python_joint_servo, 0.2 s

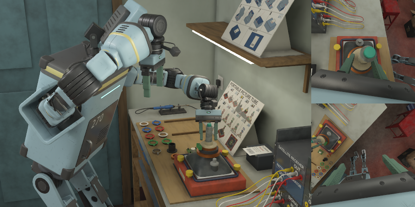R joints 148 37 -84 96 -56 113 -112, 403 -182 526, 0 0 -100, 0 -100 0, 110. L joints 87 55 -69 105 -86 63 -30, 514 189 196, 16 -56 -81, -96 -29 1, 50. Torso joints 451. Base. Camera 844 -1352 926, -33 88 -34, 94 34 -2
right.servo_j([2.582, 0.647, -1.472, 1.676, -0.971, 1.965, -1.963])
right.gripper.move(0.110)
left.servo_j([1.519, 0.961, -1.208, 1.830, -1.498, 1.093, -0.519])
left.gripper.move(0.050)
torso.move(0.451)
base.move(0.000, 0.000, 0.000)

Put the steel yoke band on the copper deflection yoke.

left.servo_j([1.542, 1.011, -1.178, 1.863, -1.452, 1.133, -0.526])
